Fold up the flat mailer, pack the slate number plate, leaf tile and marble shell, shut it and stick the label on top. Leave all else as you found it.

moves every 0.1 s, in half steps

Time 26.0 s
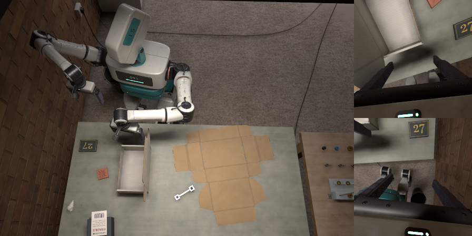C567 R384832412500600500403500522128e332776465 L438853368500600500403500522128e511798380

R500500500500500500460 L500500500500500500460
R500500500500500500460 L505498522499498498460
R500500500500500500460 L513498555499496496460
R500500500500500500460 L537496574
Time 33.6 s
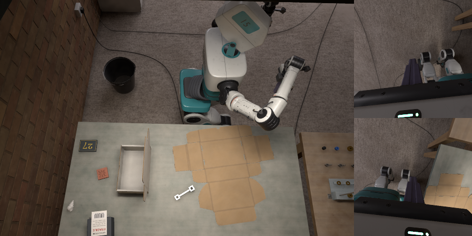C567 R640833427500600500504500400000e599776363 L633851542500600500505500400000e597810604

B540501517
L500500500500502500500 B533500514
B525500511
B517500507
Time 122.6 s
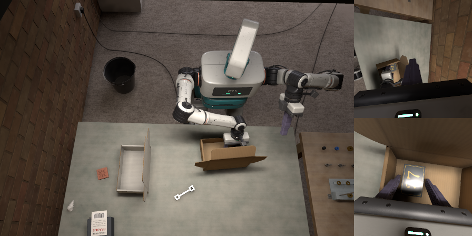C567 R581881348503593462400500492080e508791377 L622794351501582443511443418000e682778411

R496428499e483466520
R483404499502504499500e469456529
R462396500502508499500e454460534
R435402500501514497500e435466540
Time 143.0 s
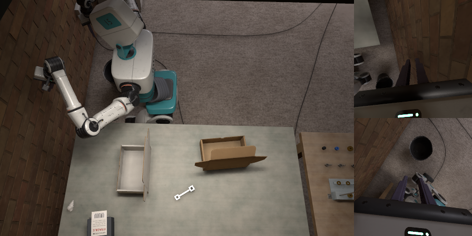C567 R375850537500600500587500549035e416796598 L338802412449586505414449498017e403787353

L490556384493512485530
L494556382491512484500
L496554384489512485500
L498552383489512485500
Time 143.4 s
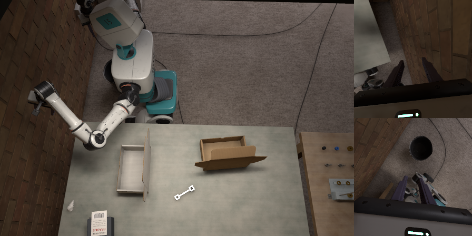C567 R375850537500600499587500549035e416796598 L336816384461592504408461511057e408800343

L498552383489512485500e524534477
L499552380489512487500e525528481
L501548380487512487500
L505546379487512487500
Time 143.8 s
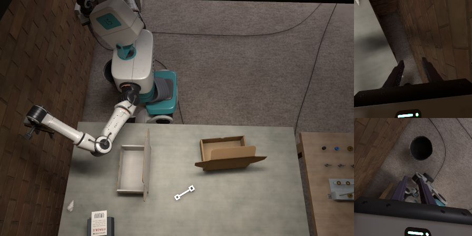C567 R375850537500600500587500549035e416797598 L336826361471596501406471520057e413807339

L507546378489510487500
L511544377490510489500
L513542378490510489500
L518542379490508489500
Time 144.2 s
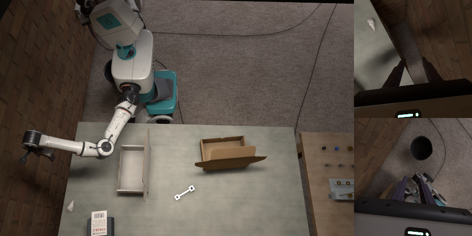C567 R375850537500600500587500549035e416797598 L339837331481598497406483531057e415811338

L520540380491508490500
L527540380491508492500e501500497
L532542383491508492500
L537546387491508492500
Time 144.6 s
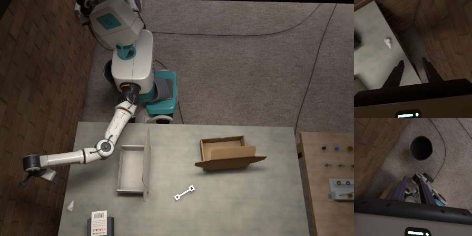C567 R375850537500600500587500549035e416797598 L344845308487599493407491536057e415812337

L543552392490508495500
L550562400488510495500
L554570413487510498500
L547570439487508500500
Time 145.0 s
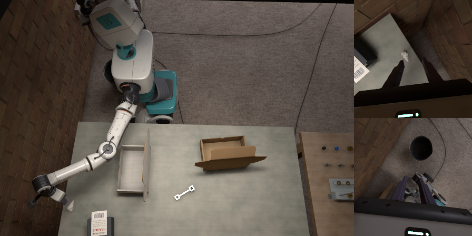C567 R375850537500600500587500549035e416797598 L356860283491599487410498544057e419817335

L540560460488506502500
L522534483
L507510496498502501500
hold
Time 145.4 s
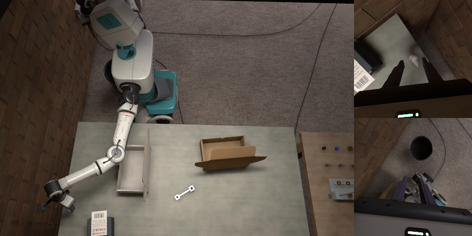C567 R375850537500600500587500549035e416797598 L362869278490598482412500547057e427823333

hold
L496512495500486500500
L494526489500472500500
L492542488500462500500
